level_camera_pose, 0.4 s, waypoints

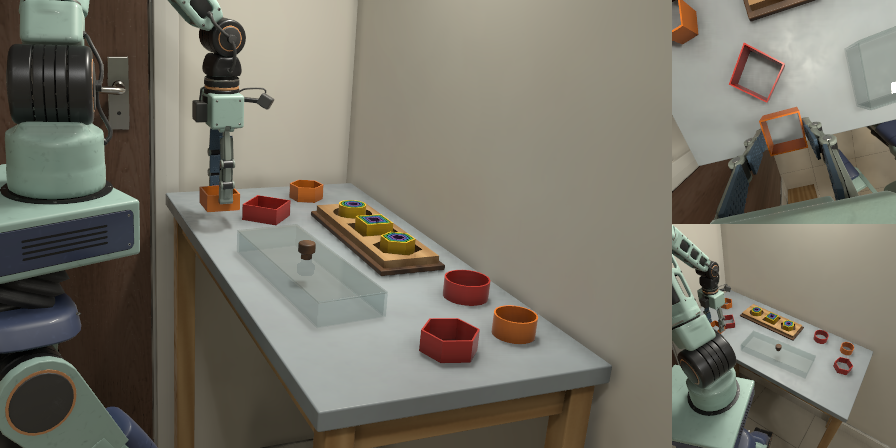R -192 447 1531, 0 100 1, 38 1 -93, 62. Base. Camera 522, 2 31 95, 100 -6 0
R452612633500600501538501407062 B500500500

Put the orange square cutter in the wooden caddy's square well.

R492605626500600501538501407059
